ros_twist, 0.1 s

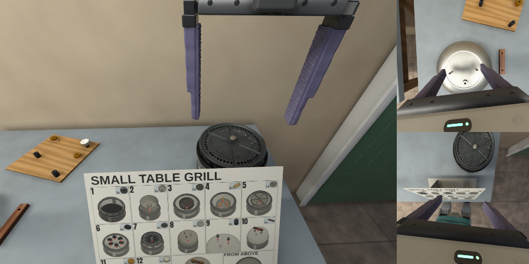R 371 -36 418, 0 0 -100, 0 -100 0, 128. L 260 788 152, 26 8 -96, 26 -97 0, 108. Base. Camera 155 9 551, 77 8 -63, 10 -99 0

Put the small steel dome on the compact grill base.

right_twist: {linear: {x: 0.000, y: 0.000, z: 0.000}, angular: {x: 0.00, y: 0.00, z: 0.00}}
right_gripper: {position: 0.128}
left_twist: {linear: {x: -0.002, y: -0.006, z: -0.099}, angular: {x: 0.00, y: 0.00, z: 0.00}}
left_gripper: {position: 0.108}
cmd_vel: {linear: {x: 0.000, y: 0.000}, angular: {z: 0.00}}
